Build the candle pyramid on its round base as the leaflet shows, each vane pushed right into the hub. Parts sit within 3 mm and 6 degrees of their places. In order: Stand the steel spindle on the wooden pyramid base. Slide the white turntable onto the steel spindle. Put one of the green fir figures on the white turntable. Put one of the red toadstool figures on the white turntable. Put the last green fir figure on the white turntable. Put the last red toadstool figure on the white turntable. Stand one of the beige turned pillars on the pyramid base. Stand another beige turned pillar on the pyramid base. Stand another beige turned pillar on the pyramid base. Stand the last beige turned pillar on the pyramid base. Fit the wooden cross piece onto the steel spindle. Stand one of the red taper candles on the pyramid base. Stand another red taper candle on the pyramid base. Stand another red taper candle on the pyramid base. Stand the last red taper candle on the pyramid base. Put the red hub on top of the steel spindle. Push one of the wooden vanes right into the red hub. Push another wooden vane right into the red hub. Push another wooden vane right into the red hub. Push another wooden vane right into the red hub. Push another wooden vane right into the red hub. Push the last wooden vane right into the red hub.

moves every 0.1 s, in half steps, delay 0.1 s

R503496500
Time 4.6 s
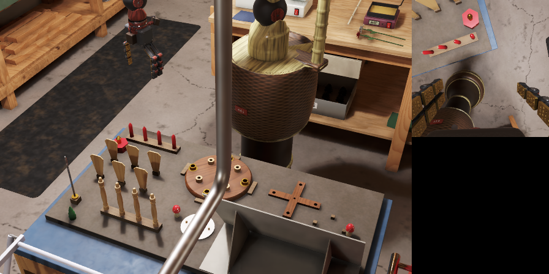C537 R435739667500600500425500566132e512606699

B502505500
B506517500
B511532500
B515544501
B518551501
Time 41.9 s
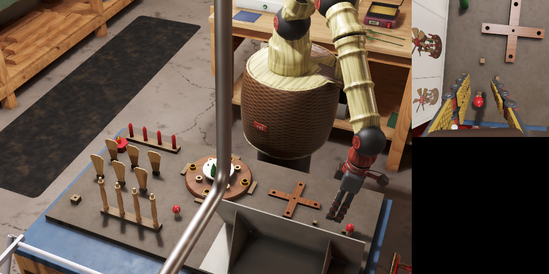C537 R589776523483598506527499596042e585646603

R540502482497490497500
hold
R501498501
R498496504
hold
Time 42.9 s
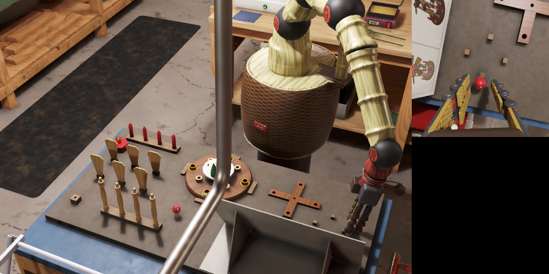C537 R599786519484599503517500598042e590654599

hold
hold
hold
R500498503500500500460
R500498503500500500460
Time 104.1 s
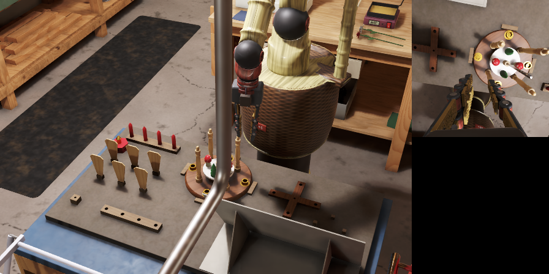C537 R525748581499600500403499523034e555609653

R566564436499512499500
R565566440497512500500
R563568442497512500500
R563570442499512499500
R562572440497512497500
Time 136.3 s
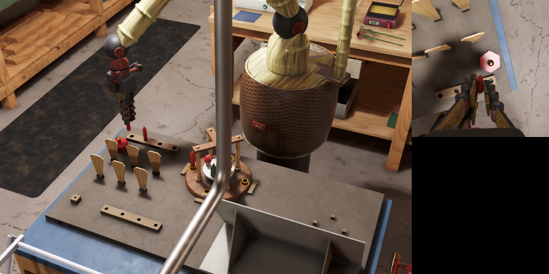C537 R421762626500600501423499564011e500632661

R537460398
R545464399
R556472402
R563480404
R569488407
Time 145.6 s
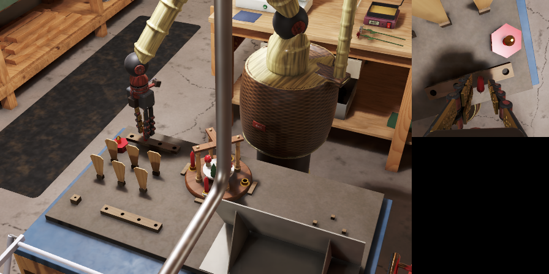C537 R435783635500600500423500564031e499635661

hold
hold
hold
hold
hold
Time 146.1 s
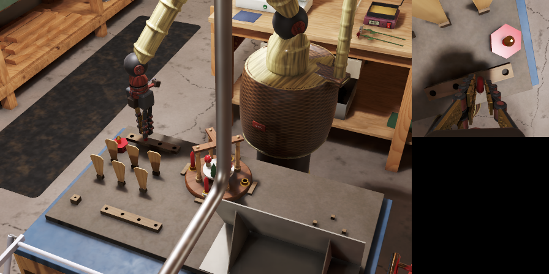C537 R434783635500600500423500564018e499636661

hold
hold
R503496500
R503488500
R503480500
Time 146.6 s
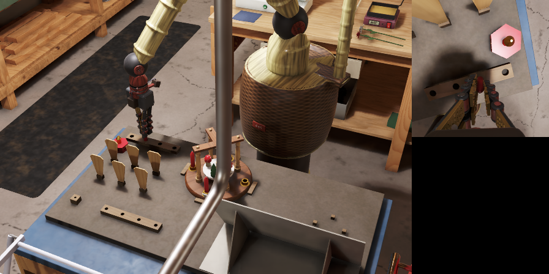C537 R434783635500600500423500564011e499636661

R503470500
R506460500
R507430496
R512400492
R525384485
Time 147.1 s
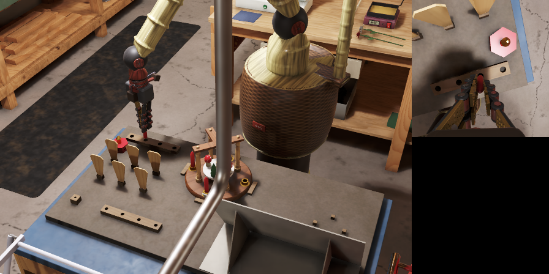C537 R435775635500600500423500564011e503630663

R538386476
R551396467
R560404459
R567412452
R573418449
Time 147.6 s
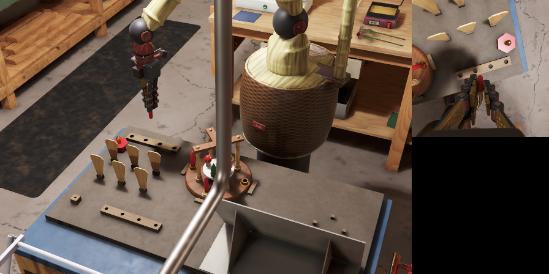C537 R443750630499600500423499564011e520615665

R580426445
R583434443
R589446440
R592456437
R595466435
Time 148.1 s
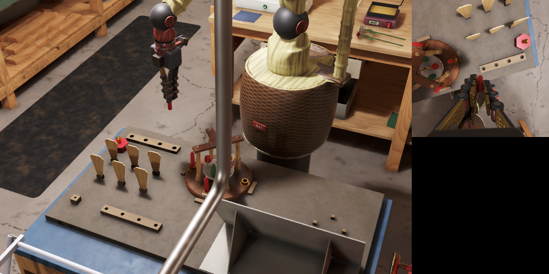C537 R461732616499600501423499564011e537607666

R596474433
R598486432
R598492432
R599498433
R598500435
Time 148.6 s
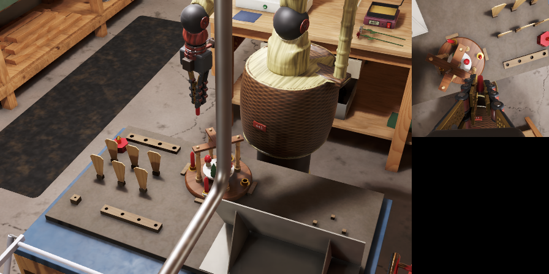C537 R488726597499600501423499564011e548604665

R598506435
R595516435
R589536440
R580556445
R564580457
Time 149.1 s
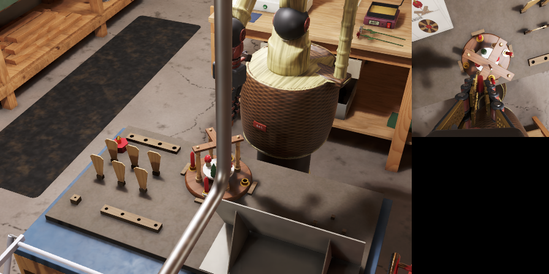C537 R512729580499600501423499564011e554605658

R548596469
R529608484
R516612494
R507616499
R503612503
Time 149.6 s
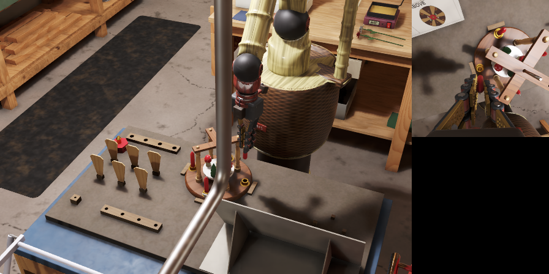C537 R523754572500600501423499564011e551613643

R501588504
R501556504
R501526504
hold
hold
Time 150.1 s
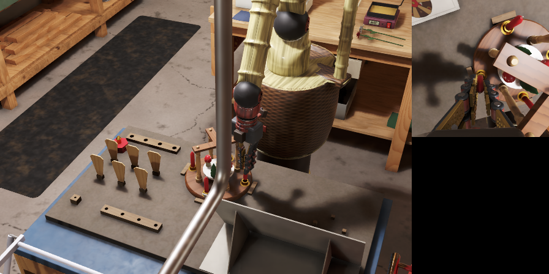C537 R523773572500600500423500564011e547622633

hold
hold
hold
R498496504
hold
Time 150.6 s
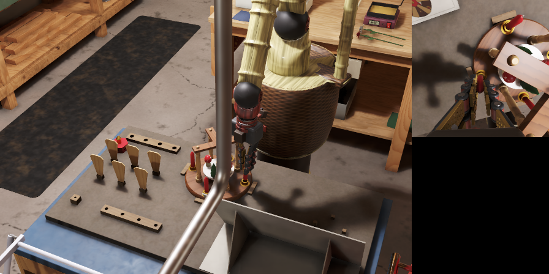C537 R523774572500600500423500564011e547622633

R498498504
hold
hold
R500496503
R500498503
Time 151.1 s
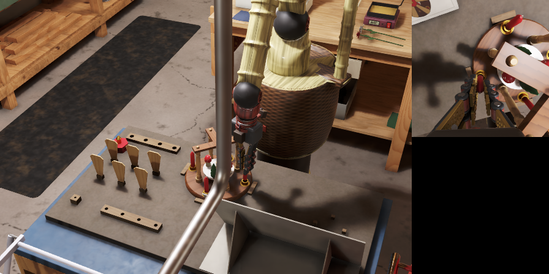C537 R523774572500600500423500564011e547622633

R500504506500502500500
R500510506
R498516504
R499516501
R500518503
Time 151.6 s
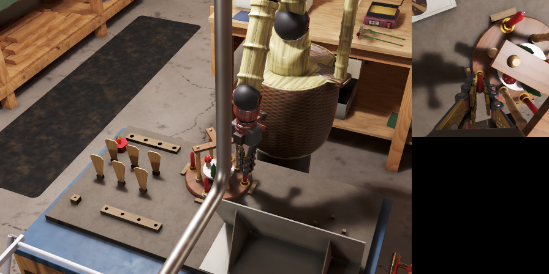C537 R523777573500600501424500564011e546624632

R500512503
hold
hold
R500500503500500500513
hold
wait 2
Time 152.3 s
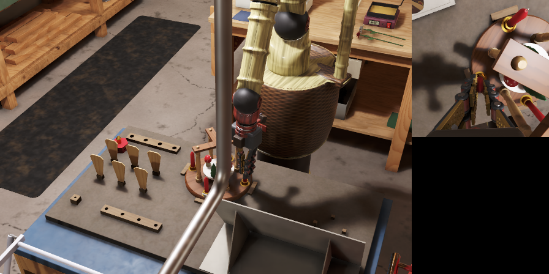C537 R523779573500600500424500564011e546625630

hold
hold
hold
R500496503
R500490503
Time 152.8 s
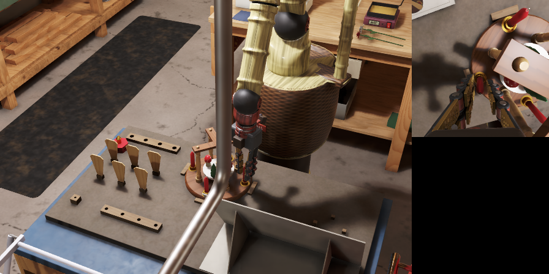C537 R523779573500600501424500564024e546625630

R500456503
R500416500500500500540
R496388493499500501540
R492384486500498500540
R483384470500498500540
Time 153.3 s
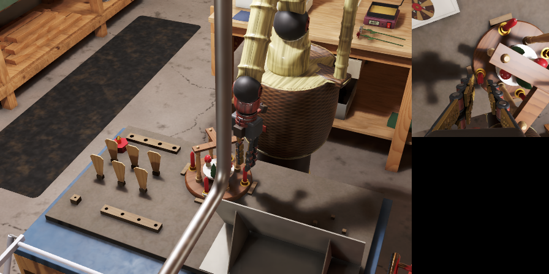C537 R523766572500600500423500564024e549618637

R473388459501500499540
R462392456501500499540
R451394464
R433404480500498500500
R418414497
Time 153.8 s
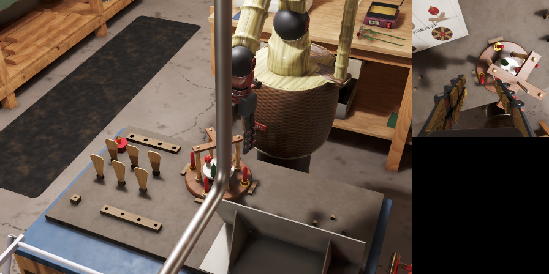C537 R515738563500600500423500564062e550611643

R403436516
R394454530
R391476544
R390486549500498500500
R392494556
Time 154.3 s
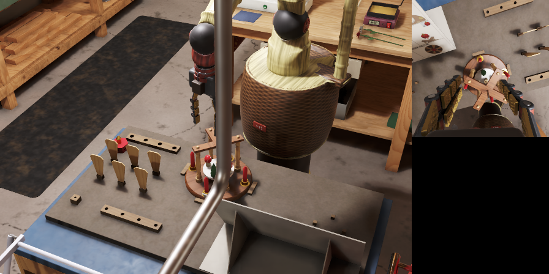C537 R491724566500600500423500563076e542610647

R393496558
R393498558
R393498558
R394504559500498503500
R396512561
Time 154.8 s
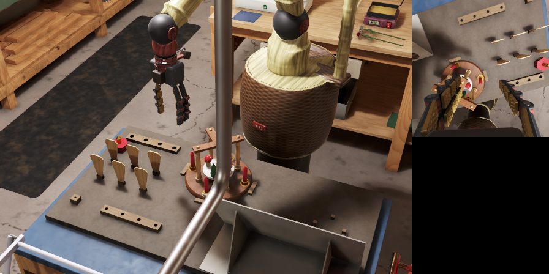C537 R463723580501600500422501563076e530613649

R401524564
R405534565
R412546567
R421558567
R432570565
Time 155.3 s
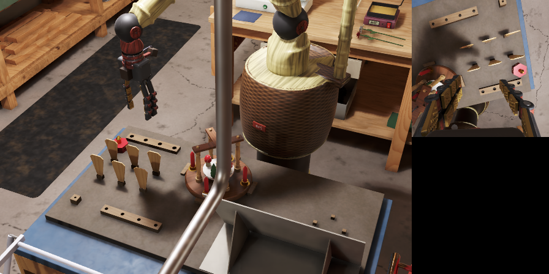C537 R440729594501600500421501562076e516619652

R442578564500498503500
R452586563
R458590563
R461594561
R461594561501498501500
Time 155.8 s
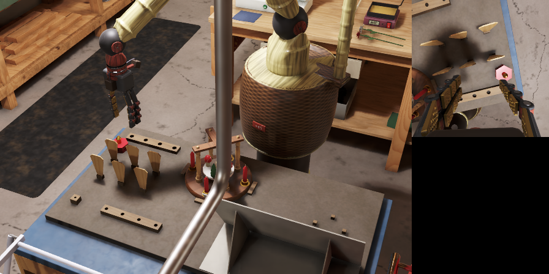C537 R422751612501600499421501561076e502629654

R462594559
R464590558
R471574548
R479554536
R492526518
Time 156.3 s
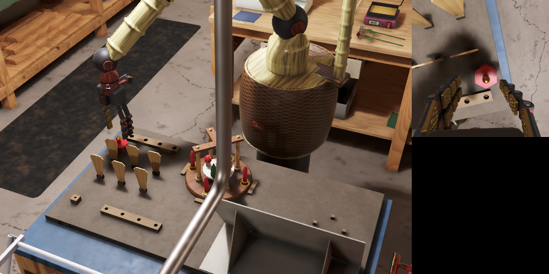C537 R412775626501600500420501560076e490642658

R500508506
hold
Re503516497
hold
hold
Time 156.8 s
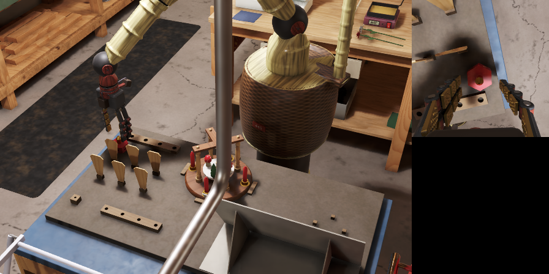C537 R410778629501600500420500560076e488645659

R504538499501500501500
R504574499501498501500
R507578499
R501542499
R503514500
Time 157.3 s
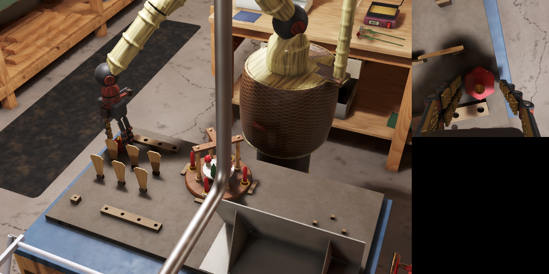C537 R410790629501600501420500560076e485652657

hold
hold
R503496500499500501460
R503498500499500501460
R503496500500500500460
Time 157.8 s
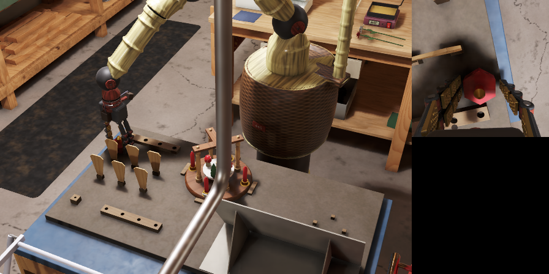C537 R410792628500600500420500560076e484653657

R503496500
R503496500500500500460
R503496500500500500460
R503496500500500500460
R503496500500500500490
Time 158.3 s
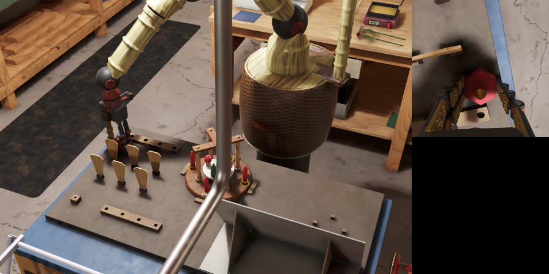C537 R410792628500600500420500560057e484653657

R503492500500500500490
R503474500501500501490
R506452500501502501500
R520424492500512500500
R540410482500522500500
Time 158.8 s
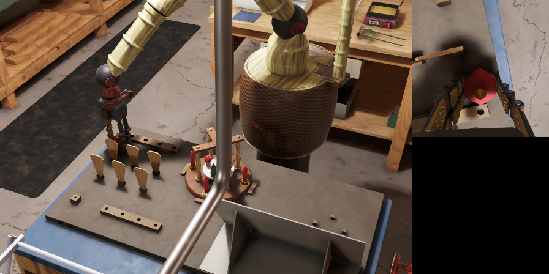C537 R411788628499600501420499560057e486650657

R565416467500528500500
R584436458500530500500
R593448453500530497500
R593448453500530497500
R594448454500530497500
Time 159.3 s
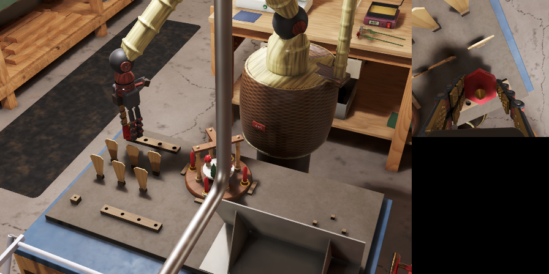C537 R424772621498600500434499575057e500634656

R594448454499530499500
R594446454499528499500
R594446454500528497500
R595448453500530497500
R595450453500530497500
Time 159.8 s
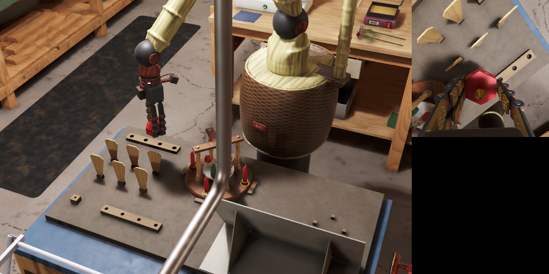C537 R450758609499600500458499591057e518621654

R594448454499530499500
R592446456499530499500
R592446456500530497500
R593448453500530497500
R593448453500528497500
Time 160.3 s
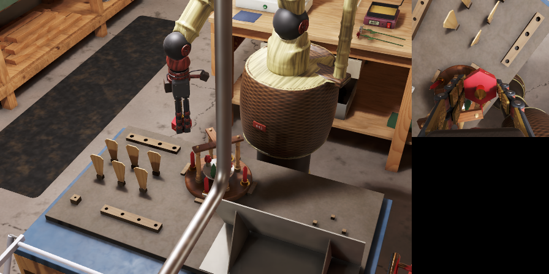C537 R474745597499600500483499599057e535612655

R593448453499528499500
R592452456499530499500
R587462458499528499500
R561488471500518497500
R529514487500508497500
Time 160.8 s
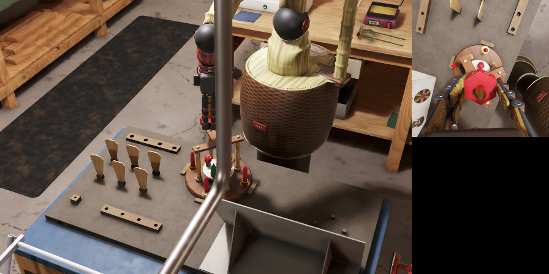C537 R497734585498600500509500600057e548607657

R506518497
R499506501499502499500
hold
hold
R503496503
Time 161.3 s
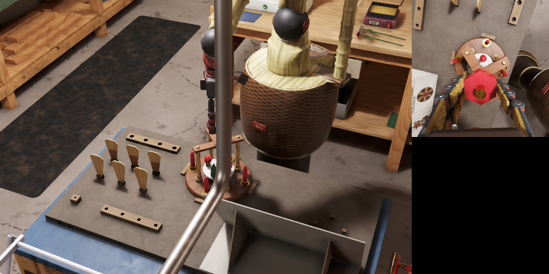C537 R501736583500600501513499599057e548608655

hold
R499500501
R498506504
R498512504
R500518506
